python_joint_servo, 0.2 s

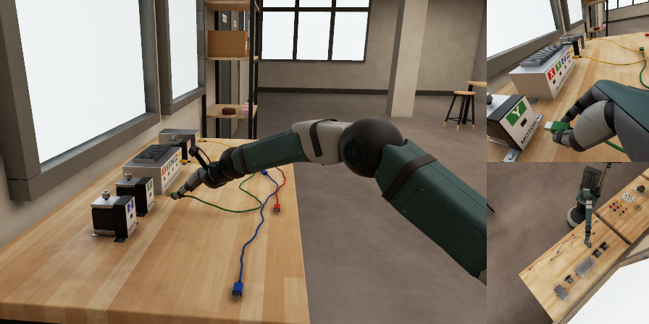R joints -27 53 61 10 67, 778 415 50, 22 74 -64, 94 -34 -7, 5, tips 15 33 125, 16 60 126, 7 45 63. Torso joints 476. Base. Camera -209 485 439, 93 -24 -29, -24 -97 1
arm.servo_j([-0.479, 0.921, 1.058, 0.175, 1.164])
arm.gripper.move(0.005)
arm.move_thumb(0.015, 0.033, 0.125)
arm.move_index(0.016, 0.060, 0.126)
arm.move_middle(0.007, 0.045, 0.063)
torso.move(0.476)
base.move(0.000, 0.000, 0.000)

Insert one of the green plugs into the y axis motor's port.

arm.servo_j([-0.479, 0.918, 1.061, 0.172, 1.165])
arm.gripper.move(0.000)
arm.move_thumb(0.015, 0.041, 0.123)
arm.move_index(0.017, 0.052, 0.124)
